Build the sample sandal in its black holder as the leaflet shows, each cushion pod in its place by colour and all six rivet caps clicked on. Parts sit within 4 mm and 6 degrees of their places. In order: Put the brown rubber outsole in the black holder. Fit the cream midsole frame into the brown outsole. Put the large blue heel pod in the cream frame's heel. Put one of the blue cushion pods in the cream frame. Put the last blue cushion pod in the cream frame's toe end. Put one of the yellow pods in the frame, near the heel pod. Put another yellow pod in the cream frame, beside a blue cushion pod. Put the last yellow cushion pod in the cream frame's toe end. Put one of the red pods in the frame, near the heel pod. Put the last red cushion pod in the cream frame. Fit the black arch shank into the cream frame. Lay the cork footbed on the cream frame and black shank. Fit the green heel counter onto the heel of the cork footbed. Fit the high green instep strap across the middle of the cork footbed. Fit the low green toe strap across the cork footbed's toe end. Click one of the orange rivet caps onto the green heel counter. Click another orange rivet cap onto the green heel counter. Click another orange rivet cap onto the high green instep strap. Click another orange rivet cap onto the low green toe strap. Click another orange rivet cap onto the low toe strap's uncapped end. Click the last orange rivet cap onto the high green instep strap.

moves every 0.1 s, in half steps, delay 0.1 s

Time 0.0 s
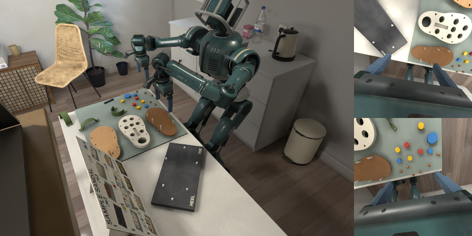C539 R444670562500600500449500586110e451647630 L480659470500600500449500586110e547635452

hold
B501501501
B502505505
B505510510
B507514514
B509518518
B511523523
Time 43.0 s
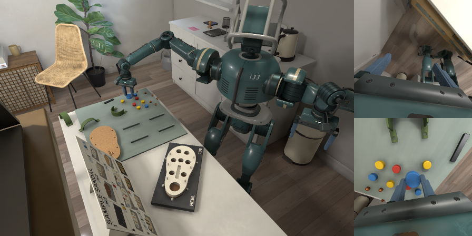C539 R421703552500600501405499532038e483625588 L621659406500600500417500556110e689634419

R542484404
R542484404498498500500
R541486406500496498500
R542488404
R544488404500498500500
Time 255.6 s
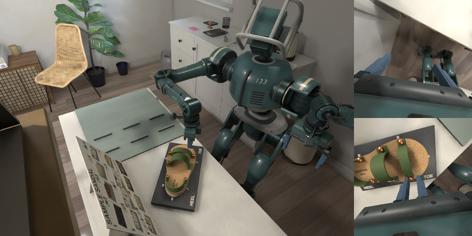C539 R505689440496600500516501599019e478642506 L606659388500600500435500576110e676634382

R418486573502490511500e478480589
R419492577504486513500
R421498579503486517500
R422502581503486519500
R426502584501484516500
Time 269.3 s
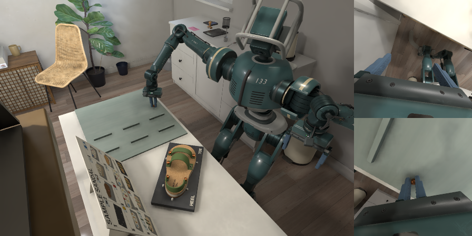C539 R459716545500600500401500517013e503617587 L606659388500600500435500576110e676634382

Re509528516
Re506526511
Re508524512
Re506522509
Re506520509
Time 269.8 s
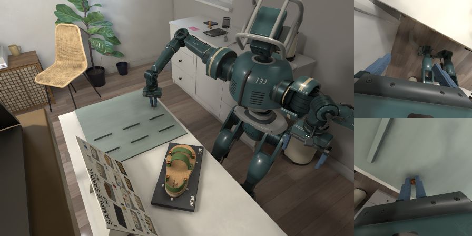C539 R459716545500600500401500517013e506624590 L606659388500600500435500576110e676634382

Re505520507
Re505522507
hold
Re507516507
hold
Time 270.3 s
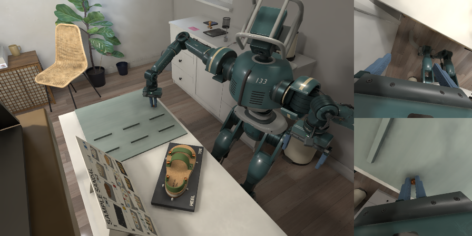C539 R459716545500600500401500517013e507629592 L606659388500600500435500576110e676633382

Re503520505
Re507520507
Re503520505
R500496500
R500486500
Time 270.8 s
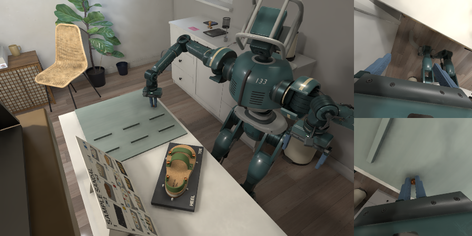C539 R458716545500600500401500516013e509633594 L606659388500600500435500576110e676633382

R503474494
R507462485500498500500
R514452466500496500500
R524446443500492500500
R532448424500484500500
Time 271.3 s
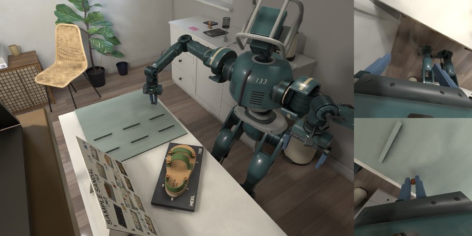C539 R462704537500600500401500513013e509633594 L606659388500600500435500576110e676633382

R536454415500478498500
R538458411500472498500
R538462411500466500500
R539466409500464500500
R539470409500464500500
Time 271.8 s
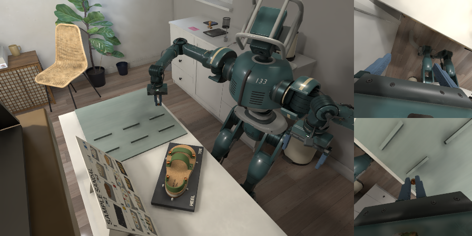C539 R472693513500600500401500485013e497636584 L606659388500600500435500576110e676633382

R537474409500464500500
R537474409498464500500e442504427
R539476407498464498500e446498417
R539478407500464500500
R539482407500464500500
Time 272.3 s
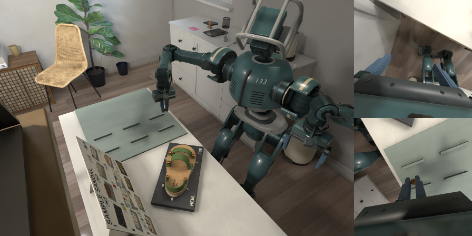C539 R483686488500600500412500452013e482638563 L606659388500600500435500576110e676634382

R539482407500464500500
R541484406500464500500
R539486406498464500500
R539490406498464500500e486492398
R539492406500464500500
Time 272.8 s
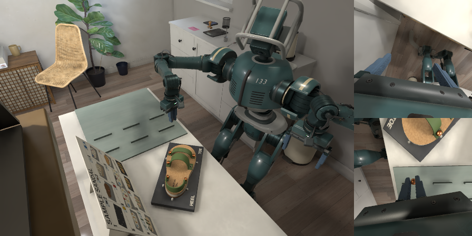C539 R494682462500600500434500425013e475637534 L606659388500600500435500576110e676634382

R539496406500464500500
R539500406498464500500
R539504407498464500500
R541508408498466500500
R539518406498468500500
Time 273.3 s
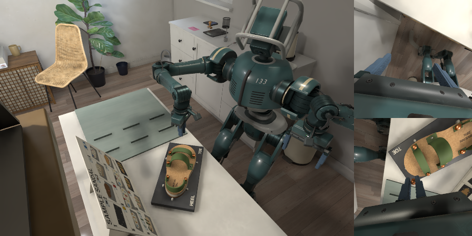C539 R504682439500600501460501408013e478637505 L606659388500600500435500576110e676633382

R539530407500472502500
R533544417500478502500
R527558432498484500500
R518560455498492500500
R508552477498496500500
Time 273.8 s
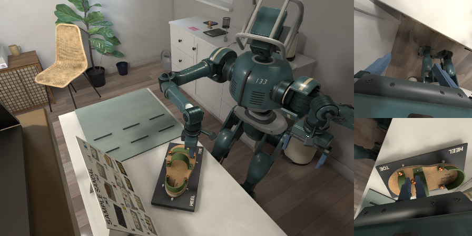C539 R514694416500600501481501402013e488642486 L606659387500600500435500576110e676634382

R501536492
hold
hold
hold
R498502502
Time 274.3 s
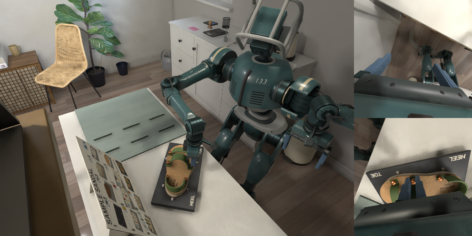C539 R514699415500600500482500402013e488645486 L606659388500600500435500576110e676634382

R493504503
R493508503
R496510501
R496510501
R498508502
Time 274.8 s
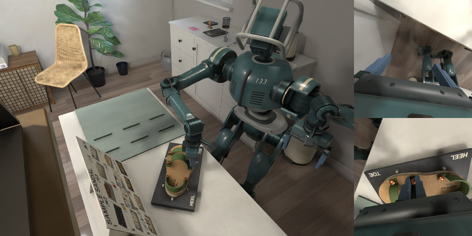C539 R513701415500600500482500402013e488646486 L606659388500600500435500576110e676634382

R498510500
R500510500
R500510500
R500510500
R500508500
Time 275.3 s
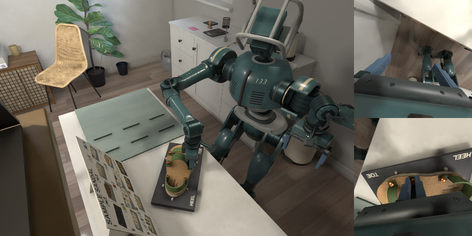C539 R513704415500600500482500402013e488647487 L606659388500600500435500576110e676634382

hold
R500502500
R500508500
R500512500
R500500500
hold
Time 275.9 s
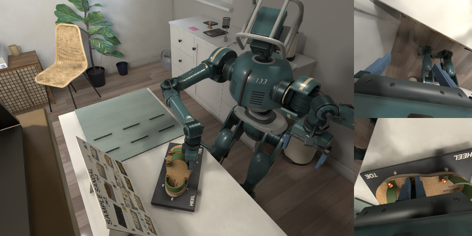C539 R513704415500600500482500402013e488647486 L606659387500600500435500576110e676634382

hold
hold
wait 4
R500496498
R500494498
hold
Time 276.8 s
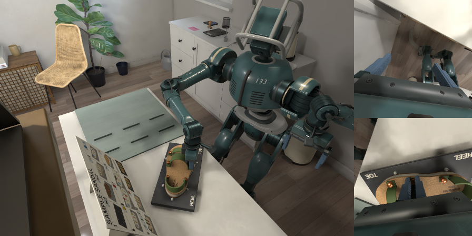C539 R513704415500600500482500402013e488647486 L606659388500600500435500576110e676634382

R500496500
hold
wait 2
R500496500500500502510
R500496500500500502506
hold
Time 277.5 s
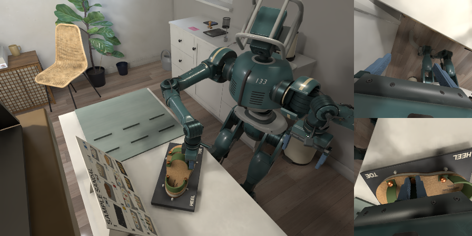C539 R513703415500600500482500402019e488647486 L606659388500600500435500576110e676633382

R500502500
R500496500
R500486500
R503472505
R508460510
R517444517
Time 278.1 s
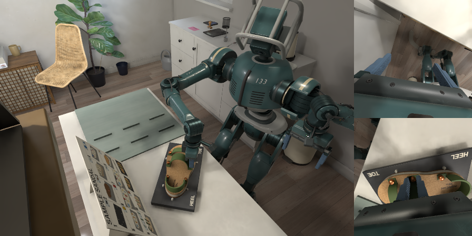C539 R513698416500600500482500402019e488644487 L606659388500600500435500576110e676634382

R524426527
R530416534
R536412539
R538414539500500498540
R538422539500500498540e495436515
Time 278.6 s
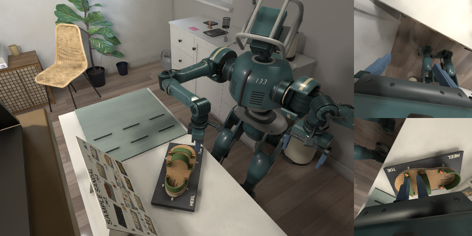C539 R522675425500600499482499402021e485633490 L606659388500600500435500576110e676634382

R534440535502500500539
R526462527e501462508
R517482517500500498500e498478510
Re499488506
hold
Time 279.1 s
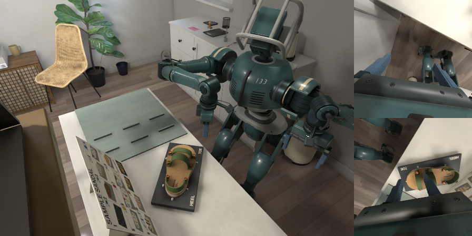C539 R528666432500600499482499402060e485623492 L606659388500600500435500576110e676634382

hold
hold
hold
hold
hold
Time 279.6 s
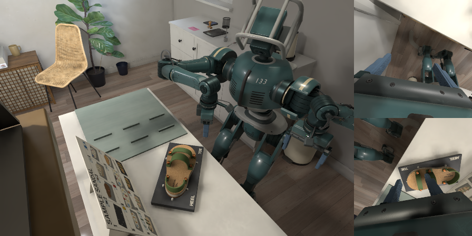C539 R528666431500600500482500402060e485623492 L606659388500600500435500576110e676633382

hold
hold
hold
hold
hold
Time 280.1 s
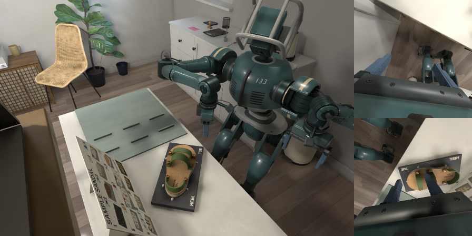C539 R528666431500600500482500402060e485623492 L606659388500600500435500576110e676633382

done
